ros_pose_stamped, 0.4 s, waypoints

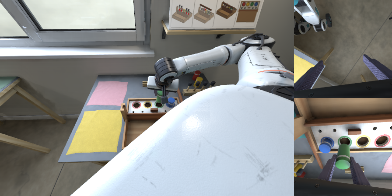R 358 -366 133, 26 -34 -90, 79 61 0, 42. L 341 371 262, 0 0 -100, 0 100 0, 128. Base. Head -42 50. Camera 127 -51 552, 48 -43 -77, -67 -74 0
right_pose: {position: {x: 0.3576, y: -0.3657, z: 0.1325}, orientation: {x: 0.429, y: 0.876, z: -0.097, w: 0.196}}
right_gripper: {position: 0.0421}
left_pose: {position: {x: 0.3408, y: 0.3714, z: 0.2619}, orientation: {x: 0.000, y: 1.000, z: 0.000, w: 0.000}}
left_gripper: {position: 0.1280}
base: {forward: 0.0000, left: 0.0000, turn_left: 0.000}
head: {pan: -0.733, tilt: 0.874}

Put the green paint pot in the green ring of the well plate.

right_pose: {position: {x: 0.3530, y: -0.3591, z: 0.1136}, orientation: {x: 0.425, y: 0.878, z: -0.096, w: 0.197}}
right_gripper: {position: 0.0362}
left_pose: {position: {x: 0.3407, y: 0.3713, z: 0.2619}, orientation: {x: 0.000, y: 1.000, z: 0.000, w: 0.000}}
base: {forward: 0.0001, left: 0.0001, turn_left: 0.000}
